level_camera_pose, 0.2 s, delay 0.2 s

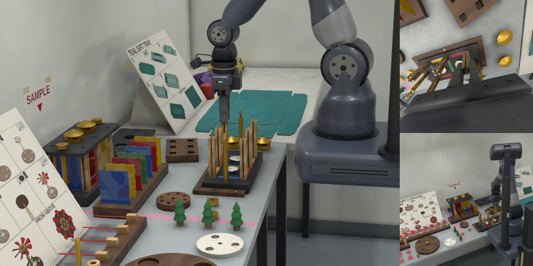R 50 486 1691, -1 100 0, 23 0 97, 15. Base. Camera 620, -1 30 95, 100 3 0
R512622673499600500523500597015 B500500500

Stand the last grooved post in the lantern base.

R512622673500600500523500597000
